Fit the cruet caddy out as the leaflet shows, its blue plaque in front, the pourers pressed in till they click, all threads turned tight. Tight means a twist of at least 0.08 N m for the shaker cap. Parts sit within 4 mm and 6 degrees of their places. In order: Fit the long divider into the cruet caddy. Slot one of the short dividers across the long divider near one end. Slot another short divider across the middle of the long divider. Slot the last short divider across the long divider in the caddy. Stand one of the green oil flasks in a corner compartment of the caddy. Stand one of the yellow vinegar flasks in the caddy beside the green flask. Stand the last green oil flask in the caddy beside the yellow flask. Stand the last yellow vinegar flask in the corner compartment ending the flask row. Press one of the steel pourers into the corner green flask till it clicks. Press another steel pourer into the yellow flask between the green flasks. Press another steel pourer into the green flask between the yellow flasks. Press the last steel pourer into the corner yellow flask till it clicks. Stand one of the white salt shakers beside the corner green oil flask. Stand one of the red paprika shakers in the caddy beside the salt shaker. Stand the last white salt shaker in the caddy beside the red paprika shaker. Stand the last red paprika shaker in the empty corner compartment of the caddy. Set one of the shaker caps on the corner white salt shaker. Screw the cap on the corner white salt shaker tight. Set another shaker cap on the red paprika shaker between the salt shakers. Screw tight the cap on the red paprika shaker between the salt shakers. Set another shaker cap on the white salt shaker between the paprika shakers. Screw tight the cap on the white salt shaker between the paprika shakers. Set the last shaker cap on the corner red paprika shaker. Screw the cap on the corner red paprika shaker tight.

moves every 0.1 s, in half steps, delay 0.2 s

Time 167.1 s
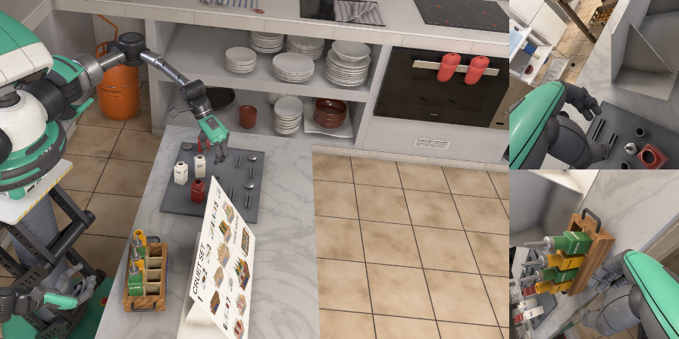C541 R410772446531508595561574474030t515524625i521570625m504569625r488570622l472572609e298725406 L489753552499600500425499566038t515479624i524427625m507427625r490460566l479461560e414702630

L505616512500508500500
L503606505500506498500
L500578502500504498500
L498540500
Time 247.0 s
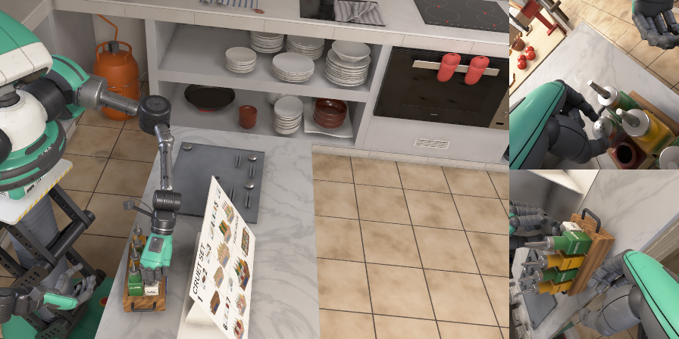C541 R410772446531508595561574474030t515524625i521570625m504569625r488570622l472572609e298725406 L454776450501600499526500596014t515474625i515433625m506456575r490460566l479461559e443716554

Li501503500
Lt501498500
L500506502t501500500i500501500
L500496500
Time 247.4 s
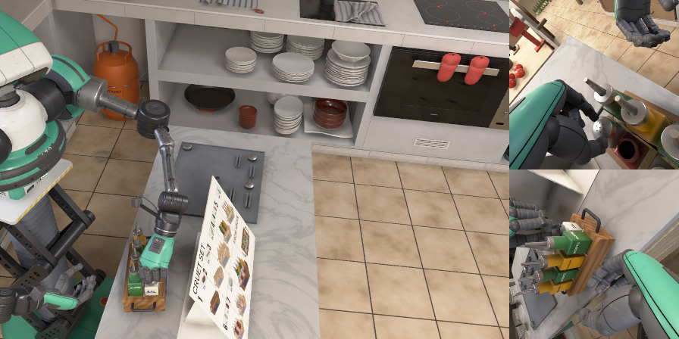C541 R410772446531508595561574474030t515524625i521570625m504569625r488570622l472572609e298725406 L454776450500600499536501593012t514473624i515434626m506456575r490460566l479461559e442718552

L498488500502496500500
L498488500502466499500t501501500
L500492500502436499500t500501500i500499500
L500496500500418498500
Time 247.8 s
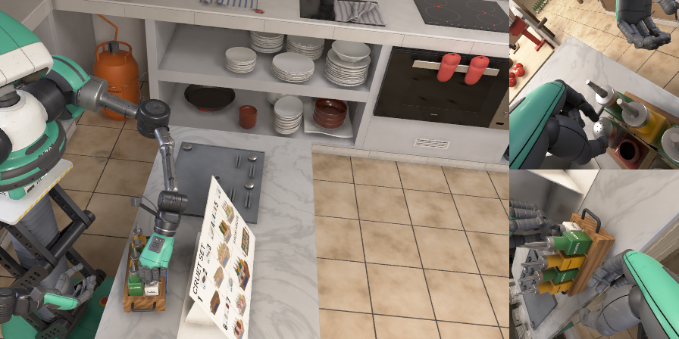C541 R410772446531508595561574474030t515524625i521570625m504569625r488570622l472572609e298725406 L454774450500600500533500594012t515473624i515434626m506456575r490460566l479461559e443718552

L498498500498416500500e506478516
L496498499498416500500e500512508
L498500500500410500500t500498500i500502500e493550496
L502498499500396500500t500493499i500507499m500500498r500500498l500500499e486556472
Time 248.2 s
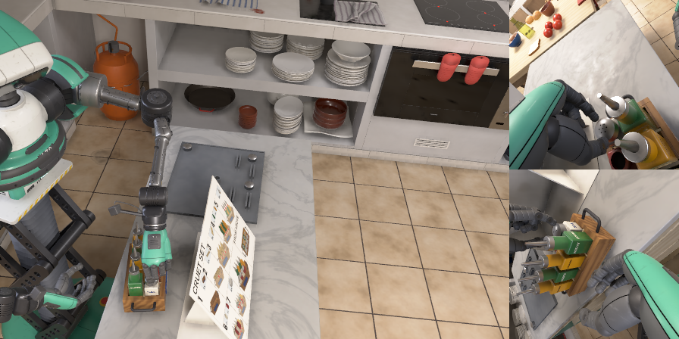C541 R410772446531508595561574474030t515524625i521570625m504569625r488570622l472572609e298725406 L454774450500600500480500598014t515474624i515433626m506456575r490460566l479461559e445711557

L502502499499400498500t500498500i500502500m500500499r500500499l501500500
L500512498499438498500i500499500
L498520500500494498500m500500501r500500501l500500501
L500518502502554500500
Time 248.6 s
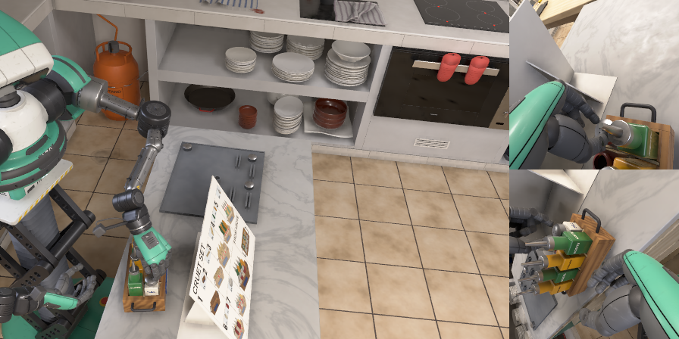C541 R410772446531508595561574474030t515524625i521570625m504569625r488570622l472572609e298725406 L454774450500600499425501566008t515470624i515437625m507456573r490460565l479461559e443720553

L499512504504592501500t500501500
L503510505501600502500
L503510503500596502500t500502501
L501508502500592502500
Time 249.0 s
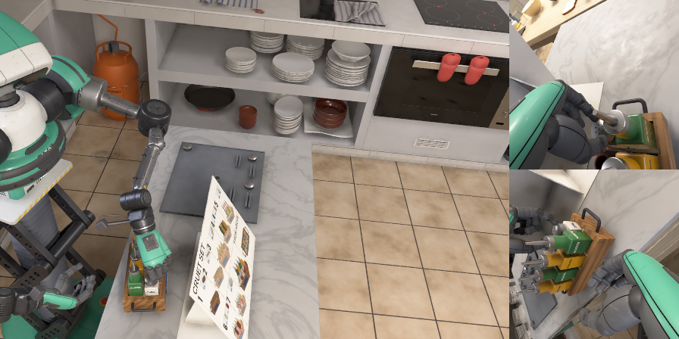C541 R410772446531508595562574474030t515524625i521570625m504569625r488570622l472572609e298725406 L453776450501600501455500589010t515471624i515434626m507456574r490460566l478461560e443721556

L501508502500592502500
L501508502500590502500t499503500i499500500
L500500502500564502500
L500488502t498503500
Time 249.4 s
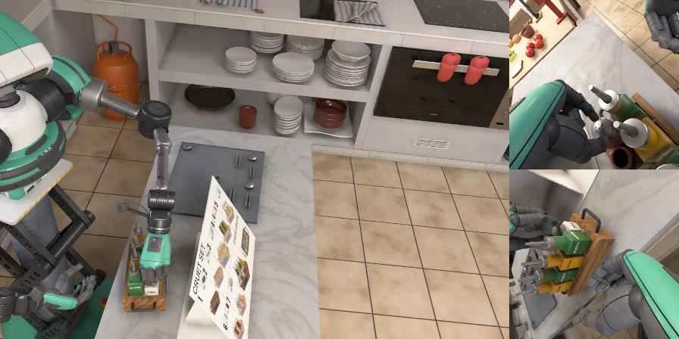C541 R410772446531508595561574474030t515524625i521570625m504569625r488570622l472572609e298725406 L454776450501600500516500599012t516472625i515433625m507456574r490460566l478461560e443722556

L500486502500480502500e507484514
L500490500500438500500t500499500e514470536
L500496502500414500500i500499500e510488537
L498498500498406500500e498522524
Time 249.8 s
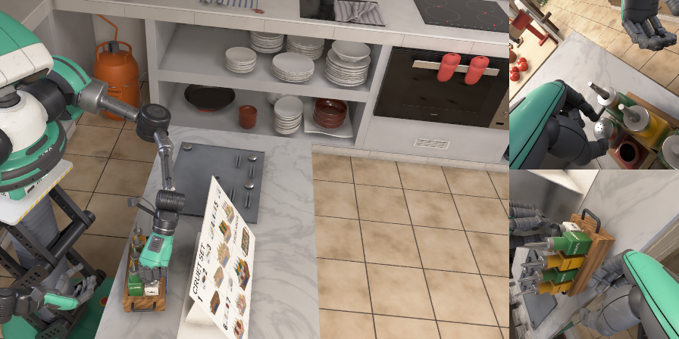C541 R410772445531508595561574474030t515524625i521570625m504569625r488570622l472572609e298725406 L454774450500600500525500597015t514475625i515434626m507456574r490460566l478461560e442722553

L499498498498402500500t500498500i500501500e488548505
L500500498500394500500t500498500
L500500498500386500500
L502504499500412498500
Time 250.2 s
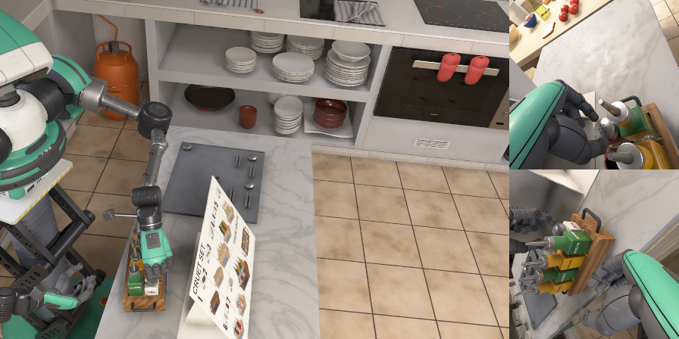C541 R410772446531508595561574474030t515524625i521570625m504569625r488570622l472572609e298725406 L454774450500600500461500592013t515473625i515434626m507456574r490460566l478461560e442724558

L499516498
L500520502502522499500
L500512502502576500500
L501510504502604500500t501500500i500501500e513482538
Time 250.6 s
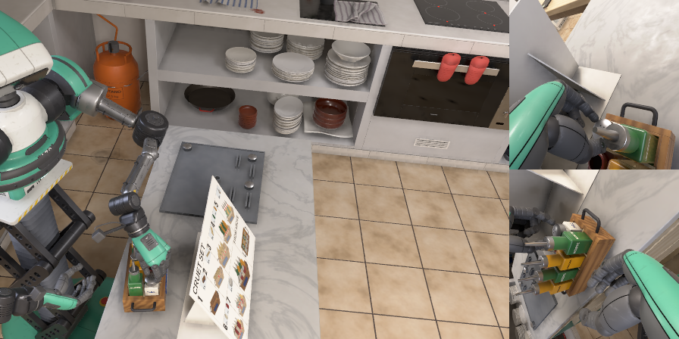C541 R410772445531508595561574474030t515524625i521570625m504569625r488570622l472572609e298725406 L454776450500600500424500565011t514472625i515434626m507456574r490460566l478461560e440728552

L501510502500606502500e510478525
L501510502500602502500
L501510502500598502500i501503499
L501508502500598502500t500502500i501502499e492504463
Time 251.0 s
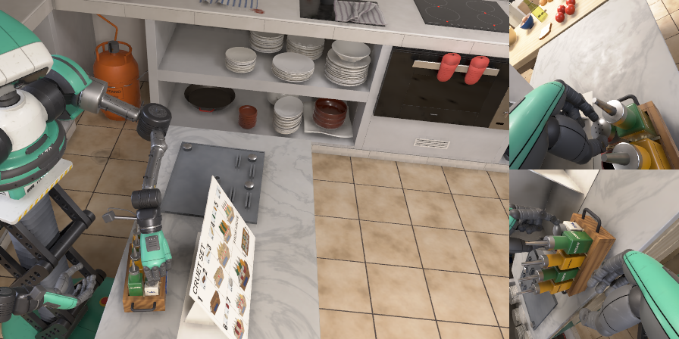C541 R410772446531508595561574474030t515524625i521570625m504569625r488570622l472572609e298725406 L453776450501600500480500598011t515471624i515433626m507456574r490460566l478461560e442725557

L501500502499572504500t499503500i500501499e492500463
L501488502500536502500
L500486502500484502500t499502500
L500488500498440500500
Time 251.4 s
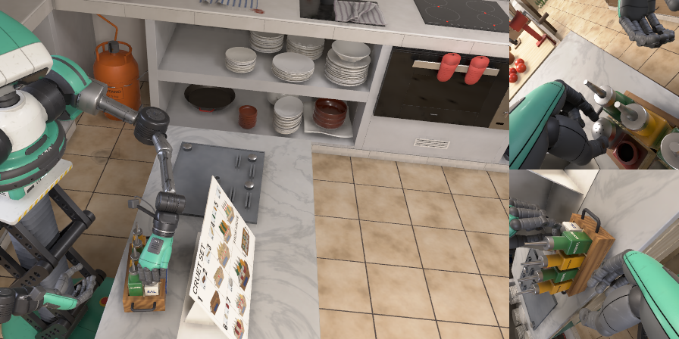C541 R410772446531508595561574474030t515524625i521570625m504569625r488570622l472572609e298725406 L454776450500600500534500594013t515473624i515433625m507456574r490460566l478461560e441725552

L500496502498412500500i500499500e511494542
L498498500498402500500t500499500e496526526
L499500498500398500500e483554502
L501498496500390500500t500497500i500501500
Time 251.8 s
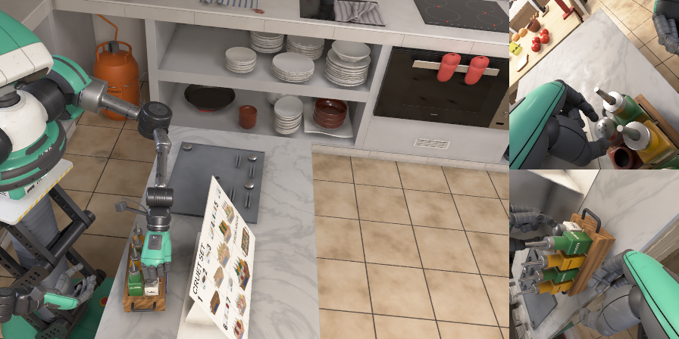C541 R410772446531508595561574474030t515524625i521570625m504569625r488570622l472572609e298725406 L454774451501600500494500600014t515475624i515434625m507456574r490460566l478461560e442723557

L500498498500386498500t500499500i500499500
L500506498499416498500t500498500i500501500
L498518500500462498500t501492498i501507499m500500498r500500498l501500498
L500522502502528500500t500499500i500501500m499500500r499500500l501500500
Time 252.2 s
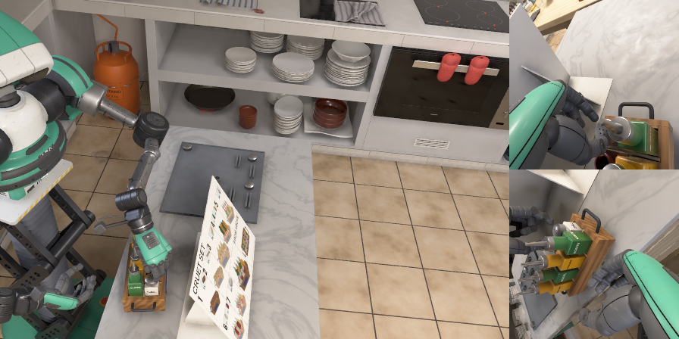C541 R410772446531508595561574474030t515524625i521570625m504569625r488570622l472572609e298725406 L454774450500600500429500570012t515473624i515433625m507456574r490460566l478461560e439731555

L500512502502582500500t500496499i500502499l500500499
L501510504502608500500t501496499i501503499m500500498r500500498l500499498e515480539
L501510502502608500500l500500497e513474522
L502510500500602502500m500500497r500500497l501500497
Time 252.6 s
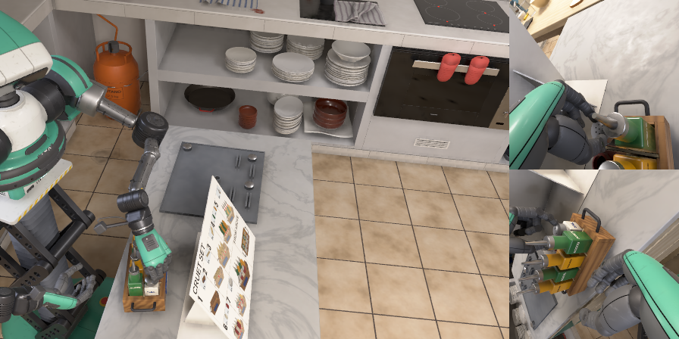C541 R410772446531508595562574474030t515524625i521570625m504569625r488570622l472572609e298725406 L453776450501600500449500586008t515469623i515435624m506456574r490460566l479461559e439732555

L502510500499600504500t499498500i500505499m500500497r500499497l500500498
L500508502499596504500i500504499e493494459
L500498502500566502500m500500498l500499499
L501488502500526502500t500497500m500500498r500500499
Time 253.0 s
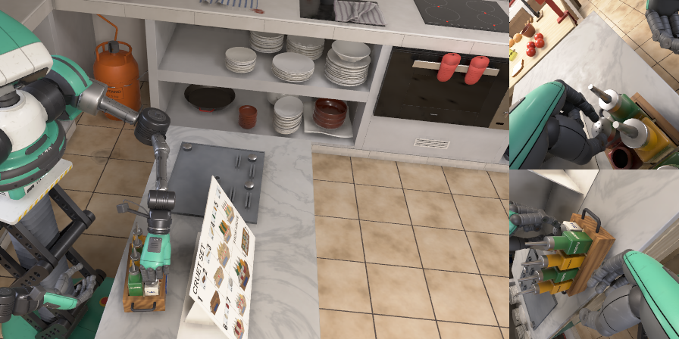C541 R410772446531508595561574474030t515524625i521570625m504569625r488570622l472572609e298725406 L454776450501600500516500599008t516469623i516435624m506456570r490459562l479460556e441728556

L502488500500472500500m500500497r500499498l501499498
L500492500500430500500t500501500i500501500
L496496501500404500500t500507501i499494502m500501505r500502504l501502504e499526537
L498496500498398500500i499494502m500500504r500503504l501502504e482558516
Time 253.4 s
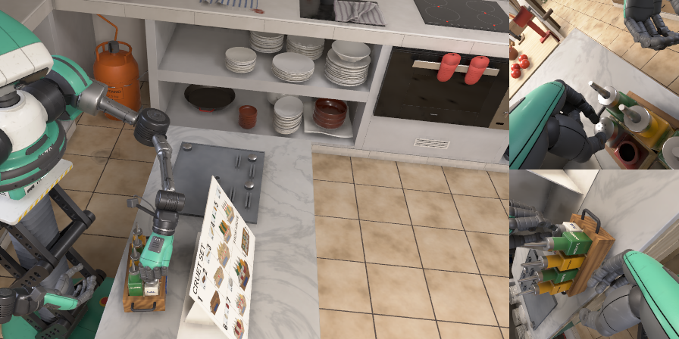C541 R410772445531508595561574474030t515524625i521570625m504569625r488570622l472572609e298725406 L454775450501600501521499598004t515466623i516438624m506456567r490458560l479459554e441726553

L500498498498428500500m500500503r500502504l501502503
Lm500500502r500500502l500500502
Lm500500502
Lm500500502r500499501
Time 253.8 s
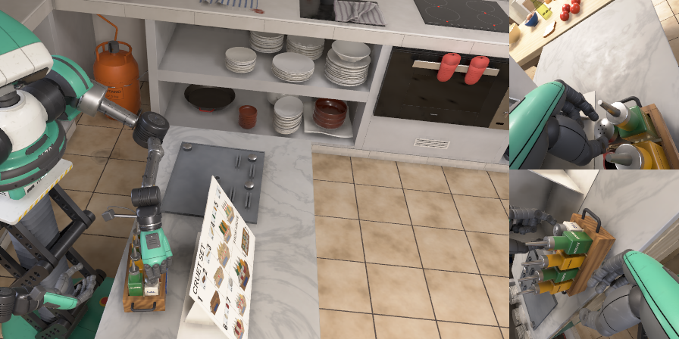C541 R410772446531508595561574474030t515524625i521569625m504569625r488570622l472572609e298725406 L454774450500600500467500594013t515473624i515432626m506457570r490461564l479462558e439733558

Lm500500502r500499501l500500501
hold
L500498500m500499502
L502496500500490500500
L502498500500464500500
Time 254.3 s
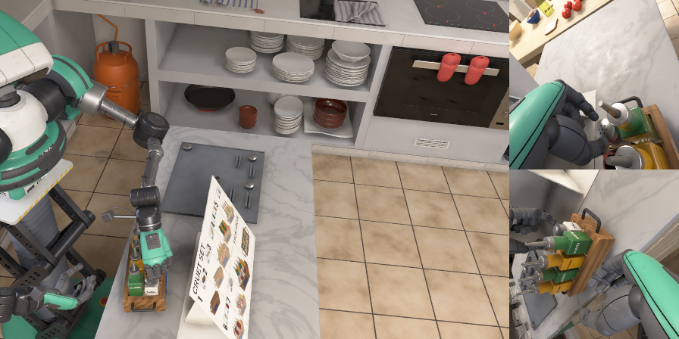C541 R410772446531508595561574474030t515524625i521570625m504569625r488570622l472572609e298725406 L454774450500600500466500594014t515474624i515432626m507457573r490460566l479461559e439733557

L500498500500438500500i500502500
L498500500500424500500t500495499i500506499m500500499l500499499
L499502498500430500500t499500500i500501500m499500500l500499500
L498514500500458498500t500495499i500505499m500500499
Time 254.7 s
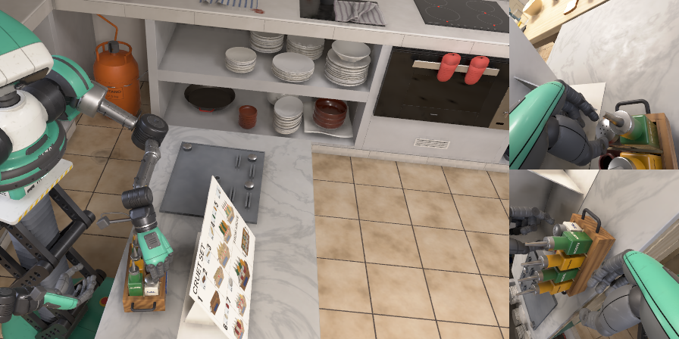C541 R410772446531508595561574474030t515524625i521570625m504569625r488570622l472572609e298725406 L454774450500600500441500581014t515474624i515433626m507456575r490460566l479461559e438734556

L500520500500498498500t500500501i500499500m500500501l500500501
L500516502500552500500e510494527
L500510502502594500500t500501501e517482539
L501510502502612500500e523466534
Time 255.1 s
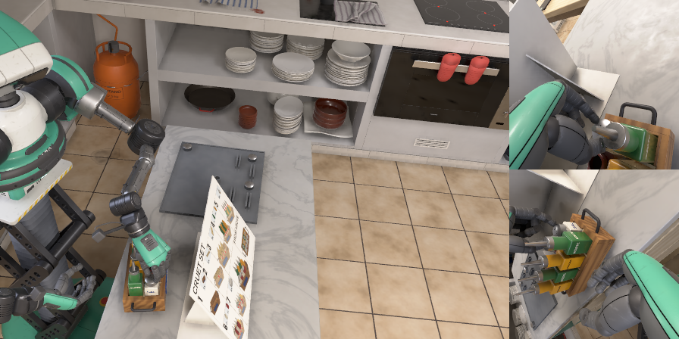C541 R410772446531508595561574474030t515524625i521570625m504569625r488570622l472572609e298725406 L454776450500600500427500568009t515471624i515436625m506456574r490460566l479461560e436737552

L501510502500608502500t500502500i500499500m500500499e525448516
L504508501498582501500e516460502
L504508501498554501500e505482495
L498500500500488500500t499501500e500504502
